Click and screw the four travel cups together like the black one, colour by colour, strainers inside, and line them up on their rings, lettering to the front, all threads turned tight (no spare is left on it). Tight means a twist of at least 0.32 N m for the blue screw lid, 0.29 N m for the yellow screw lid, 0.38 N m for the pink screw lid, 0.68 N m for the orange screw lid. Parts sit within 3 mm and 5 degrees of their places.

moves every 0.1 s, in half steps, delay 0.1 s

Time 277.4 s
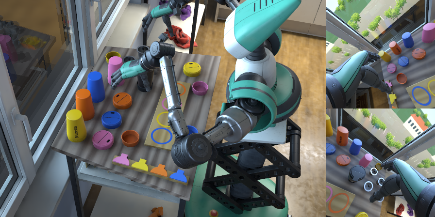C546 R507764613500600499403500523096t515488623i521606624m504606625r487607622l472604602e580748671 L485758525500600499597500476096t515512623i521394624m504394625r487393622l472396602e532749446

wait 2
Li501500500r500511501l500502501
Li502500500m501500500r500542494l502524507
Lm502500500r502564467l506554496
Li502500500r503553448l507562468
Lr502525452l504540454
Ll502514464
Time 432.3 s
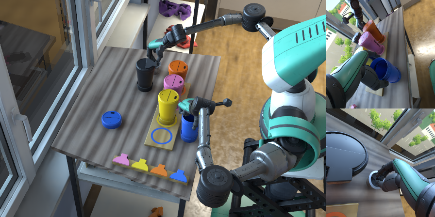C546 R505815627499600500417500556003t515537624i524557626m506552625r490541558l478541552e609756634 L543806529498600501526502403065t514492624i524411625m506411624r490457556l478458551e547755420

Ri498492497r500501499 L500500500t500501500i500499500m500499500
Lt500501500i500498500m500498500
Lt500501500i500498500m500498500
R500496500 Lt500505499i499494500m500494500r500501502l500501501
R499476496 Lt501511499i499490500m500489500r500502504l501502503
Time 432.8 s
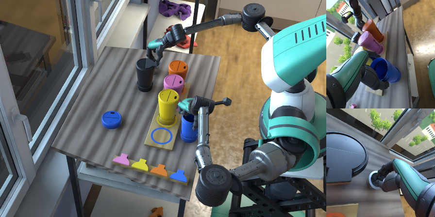C546 R505815627499600500417500556003t515537624i524557626m506552624r490542556l478542551e609756634 L543806529499600500526500403072t514495624i524408625m506409624r490457556l478458551e547755421

R501450487e502480499 L500494500t501512500i500488500m500487501r501503505l501502506
R509424470e507472500 L500474500t501508501i500494500m500492501r500501506l500500504
R517408456e506466498 L500448500t500501500m500498500l500501503
R519400449 L497424502t500503500i500499500m500498500r500500504l500500502
R519396449 L486414504500496500500i500498499r500500502
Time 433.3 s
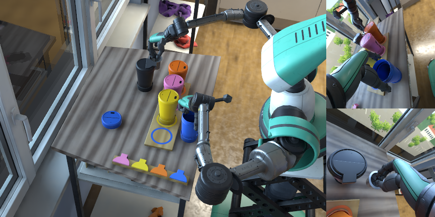C546 R507801621499600500417500556003t515537624i524557626m506552625r490542556l478542551e610751634 L542801529499600500526500403096t515508624i524396625m506396625r490459563l478460556e547753421

R521402444 L450440511499488498500r500500502l501500502
R521408436 L413470521499478498500i500499500m500501500r500500502e486482530
R524430420i498491497m500499500r500501499l500500499e487466487 L393496527499472498500
R532452405 L389506527500472500500l500500501
R537474395 L390518526500472500500
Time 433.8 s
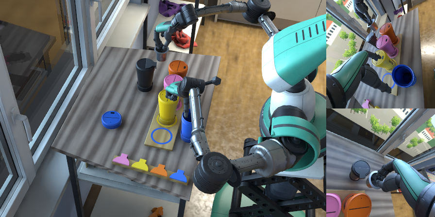C546 R513777605499600500417499556003t515537624i524557626m506552625r490542556l478542551e609743632 L527788533500600499539499408096t515511623i524396625m506395625r490460566l479461559e545747427

R541492390 L394532524498472501500
R541500390e469478477 L397546524498472501500
R539502391e464474474 L400556522499474503500e482518550
R539502391e458474468 L402560521501474502500e484518553
R540498388e452472460 L402558521501474502500
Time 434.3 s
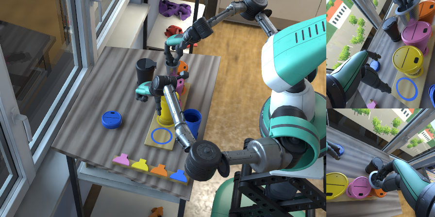C546 R524774575499600500417500556003t515537624i524557626m506553625r490543556l478542551e600735625 L497798540501600498561498421096t515511623i524395625m506395625r490460566l478461559e539751442

R540500388e449474454 L404560522499474503500
R541502390e446474447 L404562522499474503500
R539500391e446472439 L405560523499474503500
R539500391e450466430 L410556520498476501500
R538508394e460456424 L429548515498482501500
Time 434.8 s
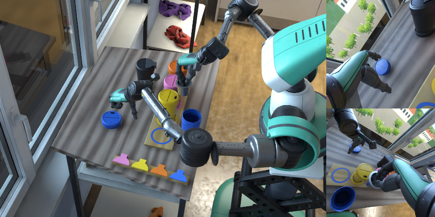C546 R534774549499600500417500556003t515537624i524557626m506553625r490543556l478542551e590729614 L474811545502600498576497436096t515511623i524395625m506395625r490460566l478461559e537756458

R533518404e465462425 L450534511499488503500
R523532437 L473516506501492504500
R512540471
R506528494
R501510502i498490496
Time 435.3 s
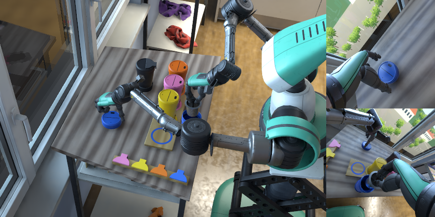C546 R542780529500600500417500556003t515537624i524557626m506553625r490543556l478542551e581724599 L463819547502600497583497444096t515511623i524395625m506395625r490460566l478461559e538761471

hold
hold
hold
hold
R502498499
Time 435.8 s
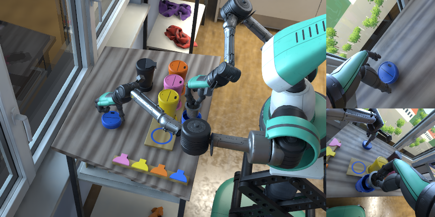C546 R542782529500600499417500556002t515537624i524556625m506553625r490543556l478542551e581724599 L463819547501600497583497444096t515511623i524395625m506395625r490460566l478461559e538761471

hold
hold
R502500499503500501500 L502502499
R503512498509498503500 L502518499503502501500
R504528495514498507500t503511497e495482470 L500536500504502502500t500494501i500504501m500503500
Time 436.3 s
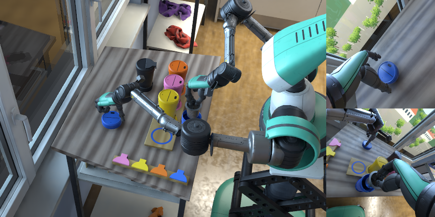C546 R542782529500600500417499556002t514537624i524556625m506553625r490543556l478542551e581724599 L463819547501600497583498444096t515511623i524395625m506395625r490460566l478461559e538761470

R504552495512500507500e490490466 L500544500t500489501i500510501m500508500
R501568497 L503540501t500486501i500513501m500512500
R502566499t503507498i498493497m501500500 L501524502t500488500i500511500m500512500
R501552502500500500500 Lt500496500i500502500m500512500
R501538502 Lt500490501i499503500m500504500r500500499
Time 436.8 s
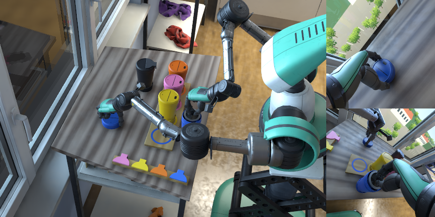C546 R543796528496600507417493556003t515537624i524557625m506553625r490543556l478542551e577725593 L463828547500600499582499443078t515500624i524407626m506407625r490460566l478461559e538766470

R500530500t502505498i498494498 Lt502465498i499514501m500514499r500500497l501500498
R502518499t500502500i499498500 Lt504443488i498526499m500524496
Rt499500500i500501500m500501500 L500498500t505438483i498531498m500529494r500500497l501500497
R500500500t500499500i500501500m500502500 L500478500t505439482i498532497m500531493r500500497
Rt500498500i500501500m500503500 L500452500i497533497m500532493r500500497l500500498
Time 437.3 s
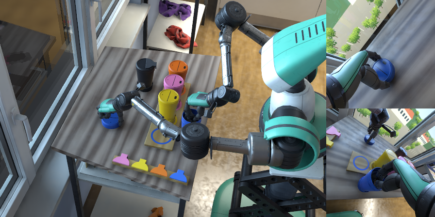C546 R543802529496600507417493556005t515536624i525559626m507554625r490543556l478542551e575728592 L463828547500600499582499443074t516496625i524407626m506407625r490460563l479460557e538766470

Rt500497500i500502500m500503500 L500420500i497533497r500500497l500500498
R500496500t500496500i500504499m500505500 L502400499r500500497l500500498e497452492
R500478500t500497500i500503499m500503500 L500388500e501446497
R502458503t500499500i500501500m500505500r500499502l500499501 L500386500r500499497l500499498e504448502
R506448527500498500500r500498506l501498505 L500384500e507452507
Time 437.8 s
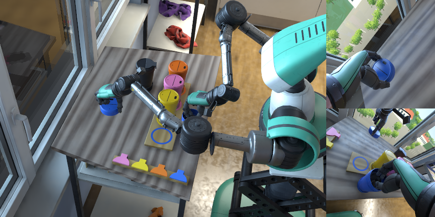C546 R543799529496600507417493556014t515531624i525562625m507559625r490543556l478542551e575728592 L463805547500600499582499443074t516496625i524407626m506407625r490460559l479460554e537757468

R512448554499494498500i499499500r500498504l501499504 L504386499502498499500e507450507
R515458581499492498500r500499507l501499506 L524394496500488500500t504440481r500499498l500499498
R518470598499490498500e580504601 L549408492500478500500
R520474604499490498500r500500504l500499504e595514605 L577438483499466498500
R521474601499490498500r500500502l500500502e605522599 L598472474499456498500r499498499
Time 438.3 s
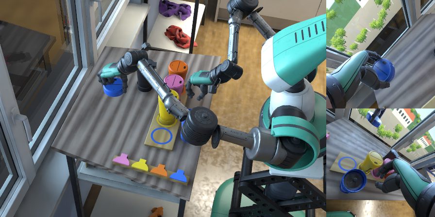C546 R545788547497600506414494550015t515532624i524561625m507562625r490541564l479539558e589725610 L469778546500600500588500453074t516496625i524407626m506407625r490458556l478459551e539743466

R521476601499490498500r500500502 L610494471499450498500
R519474602499492498500 L611498473500450500500t504442483i497532497m500531493
R518476605499492498500 L611500473499450498500t503444484i497531497m500530494e511468481
R518474605499490498500 L611502473499448498500t503445485i497530498m500529494e512470492
R520474604499490498500 L614502474499448498500t503446486m500529495e512470504
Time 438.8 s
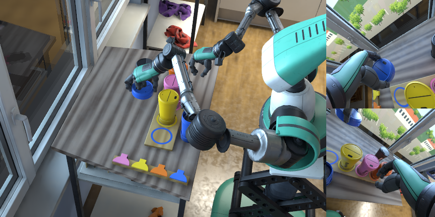C546 R550781574497600504410496543015t515532624i524561625m507562625r490541566l478539559e618736633 L497776539500600500600500495074t515497624i524407626m506407625r490457556l478459551e541733454

R520476604499492498500 L614502474498448497500i498529499m500528495e510476515
R517474603499492498500 L612500475498450497500t504447487i498528498e517462522
R519474602499490498500 L612500475499450498500t505442483i497531497m500531493e531440525
R520474604499490498500 L610508474499450498500t505443484m500530494e543426529
R520474604500490500500 L606520476498452497500t505442483m500531493e550426537
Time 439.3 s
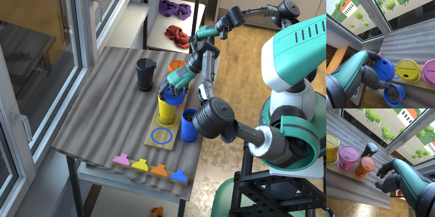C546 R555774604498600502406498534015t515532624i524561625m507562625r490541566l478539559e647755638 L529776532500600500590500543074t515497624i524407626m506407625r490457556l478459551e548719458

R519474602500490500500 L583550482498462497500m500531494e537452538
R519476602501490497500 L555578486498474497500t505443485i497530498m500530494e511490536
R516476602501490497500 L528578491499486498500t504445486m500529495
R514478596499490498500 L509560496
R513482575 L503532501t504447487i497529498m500528495
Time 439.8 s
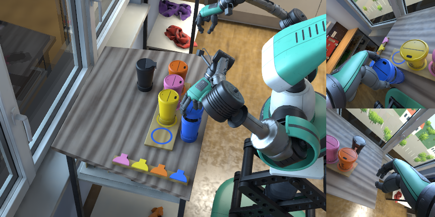C546 R559768629499600501404499526015t515532624i524561625m507562625r490541566l478539559e655762637 L542790529500600499579500561074t515497624i524407626m506407625r490457556l478459551e552714465

R511486553500496500500
R506490527
hold
hold
hold
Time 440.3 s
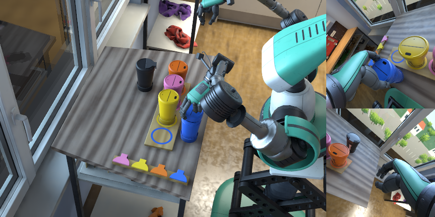C546 R560766638499600500403499524015t515532624i524561625m507562625r490541566l478539559e656763636 L543793529501600499579500561074t515497624i524407626m506407625r490457556l478459551e551716466

hold
L501510502499500498500
L499520503
R500500500 L499526503
L498524501
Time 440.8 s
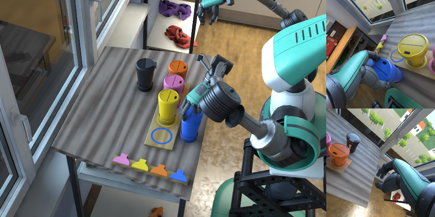C546 R560766638499600500403499524015t515532624i524561625m507562625r490541566l478539559e656762636 L542796530501600499579500561074t515497624i524407626m506407625r490457556l478459551e550717467

L500522500
R498500497t500497500i500503500m500503500 L502518499500502500500
R488502482495502503500t500492500i500509500m500508500 L503512498500512500500
R473504463487504506500t500486500i500514500m500514500 L501512497501528497500t506442483i497532497m500531493
R454506440479506511500t500483500i500517500m500517500 L501512497501546497500t505441482e499496469
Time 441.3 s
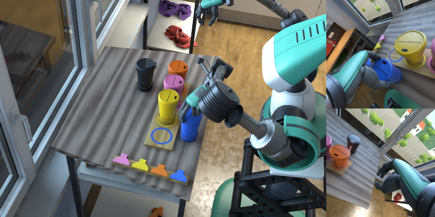C546 R559766636498600498403498525024t515527624i524566625m507567625r490541566l478539559e656762636 L542799530500600499583500556074t516496624i524407625m506407625r490457556l478459551e550718468

R441508424473506517500t500482500i500518500m500518500 L501512497501558497500t505440482i497533497
R435510416470508520500t500481500i500518500m500518500 L503512498499564498500i497532497
R436512413469508518500t500481500i500518500m500518500 L503512498499564498500
R438512412469508518500t500484500i500513501m500515500 L501512497501552497500t503442483m500530494
R442512411467508519500i500510500 L501506497501538497500t503444485i497530498m500529495
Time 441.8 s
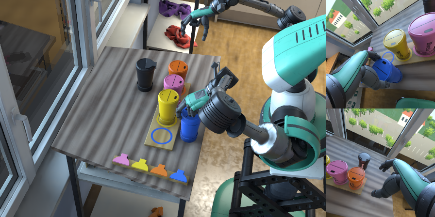C546 R542769612482594471406492533085t515497625i524597626m507597626r490541566l478539559e651758638 L542799530500600499600500505074t516497625i524408625m506407625r490457556l478459551e549718455

R449512407467510519500i500504500 L501488497e506494472
R454512404467510519500 L497466495499502498500e511486481
R461512399466508517500 L479446485499474498500t503442484i497531498m501530494e515480486
R467512398466508517500 L460438471502448499500e516480492
R470514398466508517500 L447434463500432500500t503441483i497532497e515480497
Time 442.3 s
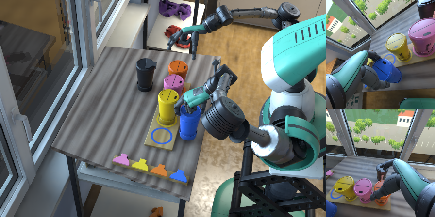C546 R531772588467580449410490542093t515493624i524601626m507601626r490541566l478539559e645756638 L540792527501600498600499510074t516497625i524407626m506407625r490457556l478459551e551716450

R471514397466508517500e456476502 L441434457500424500500t503444484i497531497m500529494e513482506
R475514395465506516500 L441434457500420500500t503445486i497530498m500529495e511484510
R481512393465506516500 L441434457497420499500t503446486i497529498m500528495e509488513
R491516391464506514500 L442436459497424499500t503447487i497528498e506490517
R497514392465504516500 L446442461498432501500e511484521
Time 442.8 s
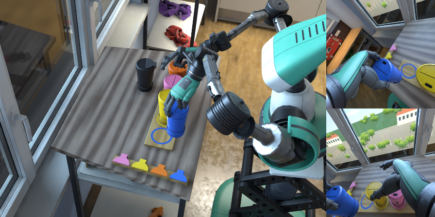C546 R525775559455556431414492550093t515493624i524601626m507601626r490541566l478539559e632751639 L525775516502600499570499571074t515497624i524407625m505407625r490457556l478459551e554712451

R500512390465504516500 L459456470498446501500t503448488m501527496e519478521
R502514389465504513500e395544478 L474470481500464500500t503449488m501527495e515484519
R501512392465504513500e393576467 L486482490500482500500t503445485i497530498m501529494
R501514399467504515500e401596457 Lt504441483i497532498m500531494
R502522427476504511500e434594462 L502500499498500501500t504440482i497532497
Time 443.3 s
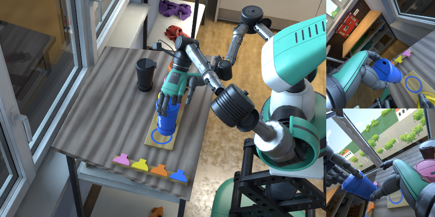C546 R525778530448527419416498554093t515493624i524601626m507601626r490541566l478539559e608758633 L517766510502600500541499591074t515496624i524407626m506407625r490457556l478459551e557708455

R502532458484502505500e470578472 Lt505442483
R500522486e494544487 Lt504444485i497531498m500530494
R502510496 Lt504445486i497530498m501529495
L500498500t504447487i497529498m501528495
hold
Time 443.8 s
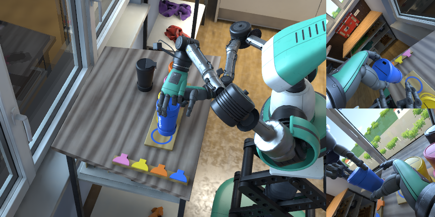C546 R525782522446517418416501555093t515493624i524601626m507601626r490541566l478539559e599774627 L517767511502600499541500591074t515496624i525407626m506407625r490457556l478459551e557708456

hold
Lt504448487i496528498m500527495
R500500500
R490502488502500499500e485512488
R477502472e471526474
R468506459e463544462
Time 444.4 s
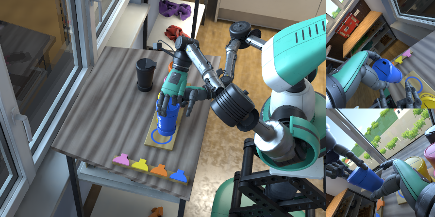C546 R524782521446518418416501555093t515493624i524601626m507601626r490541566l478539559e598775626 L517767511502600499541500591074t515496624i524407626m506407625r490457556l478459551e557708456

R468508454t500501500i500499500m499498500e465554454
R473510458t500507500i500493500m499493500e472554454
R477508465t500511500i500489500m500489500e478546459 Lt505449488
R486504478t500511500i500490500m500488500e488528474
Rt500510500i500490500m500488500e495512489
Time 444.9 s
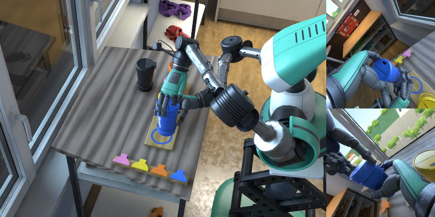C546 R517784510446518418416501555080t515499625i524594626m506595626r490541566l478539559e590787615 L517767510502600499541500591074t515496624i524407626m506407625r490457556l478459551e557708456

R502498499500500500500t500510500i500490500m500488500
Rt500506500i500490500m500488500
Rt500499500i500499500m500499500
Rt501519499i499494500m500491498r500500499
Rt502543491i498483497m500482494r500500497l500500498 L501498502502512499500
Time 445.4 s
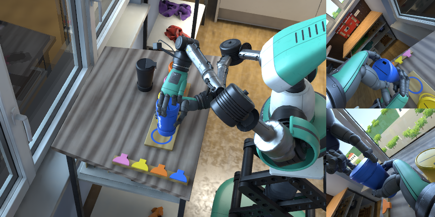C546 R516784509446518418416501555063t515505625i524583626m506583626r490541566l478539559e589788614 L517767510502600499541500591074t516497625i524407625m506407625r490457556l478459551e557708456

Rt505560479i498472494m499472490l501500497 L501498502502528499500
Rt505558480r500500497 L502500499503548501500
Rt505559478i498470494m499470490r500500497l501501498 L503500498503568501500t503442483i497532497m500530494
Rl501500498 L503500498503582501500t503441482i497533497m500531493e510506427
Rr500500497l500500498 L502498499501592502500t503440482
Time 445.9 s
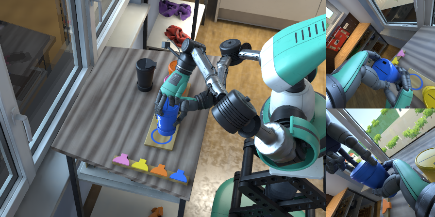C546 R516785509446518418416501555058t515509625i523583625m506582625r490541562l479540556e589788614 L517767511502600500568499573074t517497625i524407625m506407625r490457556l478459551e558709448

Rl500500498 L502498499501596502500t502443484i497531497m501530494
Rt505556479i498471494r500500497l500500498 L501500497503596501500t502445486i497530498m501529495e508538406
Rt505553481i499472494m499471491l500501498 L501500497503594501500t502447487i497529498m501528495
Rt504551483i499474495m500472492r499501498l500501498 L502500496503596501500t501448487i497528498m501527495
Rt504550484m500473492 L501500497501596502500
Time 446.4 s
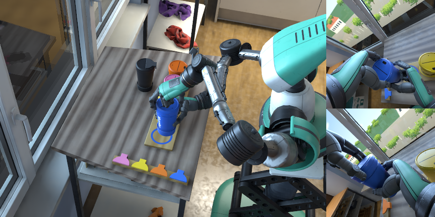C546 R516784509446518418416501555058t515509625i523583625m506582625r491541558l479540553e589788614 L517767510501600500600499497074t516496625i524407625m506407625r490457556l478459551e560716425

Rt504550485i498475496r500501499l500501499 L499500498503596501500t501449488e507558441
Rt504549485m499474492r500501499l500501499 L499500498502596499500
L499500498502596499500m501526496
L499500498502596499500
Rt504551484i498475495m499473492r500501499 L497500499502596499500i497527499e479534504
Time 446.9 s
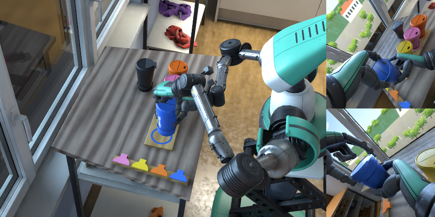C546 R516784509446518418417501555059t515509624i524583625m507582625r490542556l478542551e589788614 L517767510501600500563499422074t516497624i524407625m506407625r490457556l478459551e560731412

L497500499502596499500
L497500499502596499500
L500500500502596499500t502448487i497529498m500528495e458518549
L500500500502596499500
L498500501501596497500t502447487i497530498e455506574
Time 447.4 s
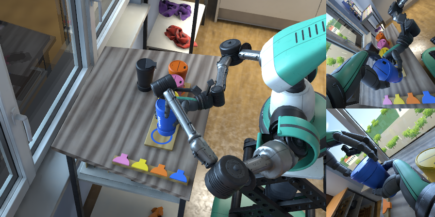C546 R516785509446518418417501555059t515509625i524583625m507582625r490543556l478542551e589788614 L517767510500600501482501402074t516496624i524407626m506407625r490457556l478459551e552738418

L498500501499596498500
L499500503500590500500
L501500502500580500500e470500579
Rt504550484m498474492 L501500502499562498500
L501500502497542499500t501457492i497524499m501523496
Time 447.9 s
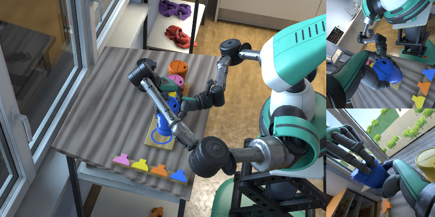C546 R516785509446518418417501555059t515509625i524583625m507582625r490543556l478542551e589788614 L516767510501600502417502445074t516496625i525407626m506407625r490457556l478459551e543740436

L502498499497522499500t500483500i499509501m500509500
Lt500501500i500499500m500499500
Rt504551483m500473492 L502498499498502501500t500501500i500499500m500499500
Lt500501500i500498500m500498500
L500498500t500501500i500498500m500498500
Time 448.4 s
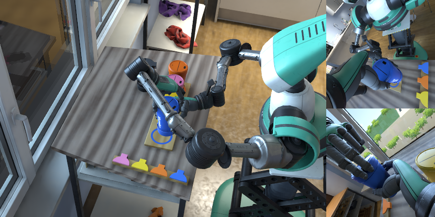C546 R516784509446518418417501555059t515509624i523583625m506582625r490543556l478542551e589788614 L516767510502600501407503462079t516499624i525405625m506405625r490457556l478459551e541740442

Lt500504499i500495500m500495500r500501501l500500501
Lt500510499i499492500m500489500r500502504l500500503
L502498499500498500500t500513499i499492499m500491500l500501503
L502500499500490500500t500508500r500502506l501502506
Rt504550484 L502500499500476500500r500500504l501501503
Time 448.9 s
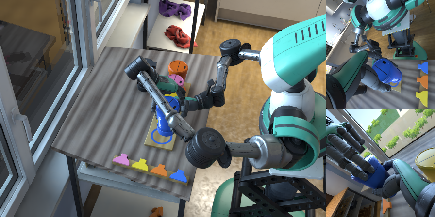C546 R516785509446518418416501555058t515509624i523583625m506582625r490543556l478542551e589788614 L516767510502600501407502462096t516508624i524396625m506395625r490459559l478459553e541740442

L500500500500456500500t500498501r500500504l500500503e512496459
L502500499500440500500m500501500r500500503l500500502
L503500498500430500500i500502501m500502500r500500502
L503500498500424500500m500503500r500500502e532496429
L502498499500420500500i500502501l501500501
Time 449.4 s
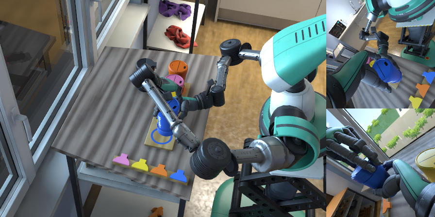C546 R516784509446518418416501555059t515509624i523583625m506582625r490543556l478542551e589788614 L516767510501600500431501428096t516510624i524395624m506394625r490459564l478460558e545740431

L503498501500420500500r500501501
L503500501499420498500e539488443
L503498501500420500500l500501501
L503498501500420500500
L503498501500420500500
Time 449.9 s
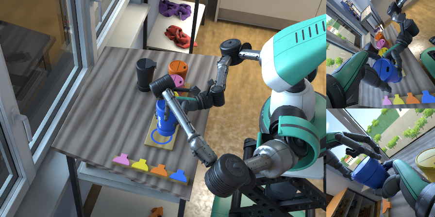C546 R516784509446518418416501555059t515509624i523583625m506582625r490543556l478542551e590788614 L516767510501600500496500400096t516509624i524398626m506397625r490460566l479461559e554737416

L503498501499420498500e527476480
L503498501499422498500
L503498501500426500500
L503500501500432500500t499497501i500500499m500502500e513466508
L501500502500446500500t499491501i500506500m500508500
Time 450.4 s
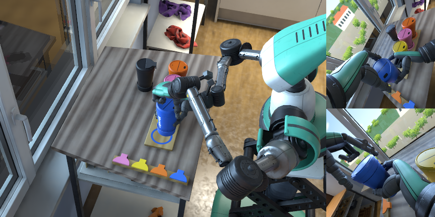C546 R516784509446518418416501555059t514509624i523583625m506582625r490543556l478542551e590788614 L517767510501600500562500421096t516509624i524398626m506397625r490460566l478461560e561731411

L501498502500462500500t500487500i500509500m500512500
L500498500500480500500t500490500m500512500
Lt500500499i500502500m500512500
Lt501499501i499502501m500504500l501500499
Lt502473503i499513502m500513499r500499498l501499498
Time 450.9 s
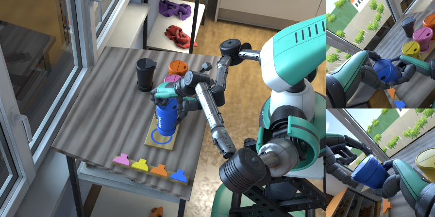C546 R516784509446518418416501555059t514509624i523582625m506582625r490543556l478542551e589788614 L517767510501600501582500443079t514501625i524406626m506407625r490460566l478461560e562727414

Lt503446496i498525500m500522496r500500497l501500497
Rt507550485i499476496m499474492 Lt504438490i498528498m500527494l501500497
Lt504440489i498529498m500528494r500500497l501500497
Li498530498m500529494r500500497
Ll500500498
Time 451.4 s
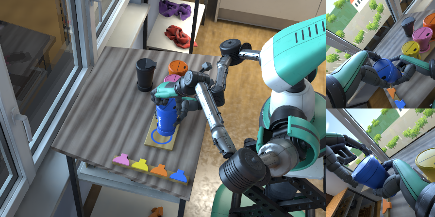C546 R516785509446518418416501555059t514509624i524582625m506582625r490543556l478542551e589788614 L517767510501600501582500443075t514498626i524407626m506408625r490460563l479461556e562727414

Lt505442489r500500497l500500498
L501500502500502500500
L501500502500512500500t506442489r500499497l500499498
L500500500500526500500
L500500500500546500500
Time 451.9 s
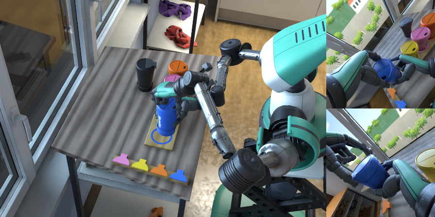C546 R516785509446518418416501555059t515509624i524582625m506582625r490543556l478542551e589788614 L517767510501600500578499438075t515498626i524407626m506408625r490460558l479460553e561727414

L500500500502566499500r500499498l500499498
L500500500502582499500e486530497
L498500501502590499500
L499500503503594501500r499498499l500499500
L499502503503594501500
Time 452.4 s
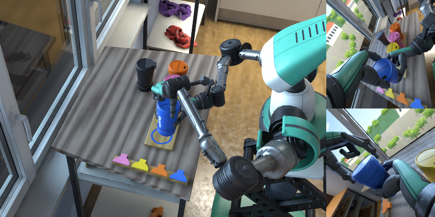C546 R516784509446518418417501555059t515509624i524582625m506582625r490543556l478542551e589788614 L517767510502600499524499403075t516498626i524407626m506408625r490459556l478459551e558734413

L501500502502596499500e461512549
L501500502502594499500
L501500502502586499500
L501502502502576499500
L501500502500560500500t502442489
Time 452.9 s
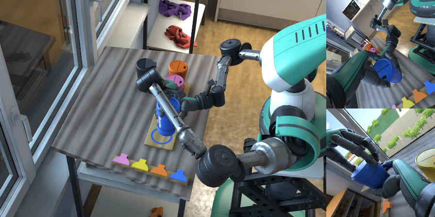C546 R516784509446518418417501555059t515508624i524582625m506582625r490543556l478542551e589788614 L516767511503600499446501416074t517498626i524407626m506409625r490457556l478458551e547739426

L503500501500546500500e485496539
L504500499500536500500t497442488
L504500499500532500500
L503500501498526501500
L502500499498520501500t495442488
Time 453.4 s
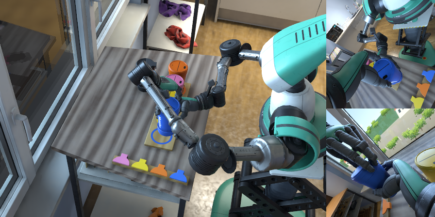C546 R517785509445518419417501556058t515508624i524582625m506582625r490543556l478542551e589788614 L516768511503600499420502440074t520498626i522407626m504410625r490457556l478458551e543739436

L502500499500516500500
L503500498500514500500t493443488
L503500498498512501500
L502500499498512501500
L502500499498514501500t492442488i500530498
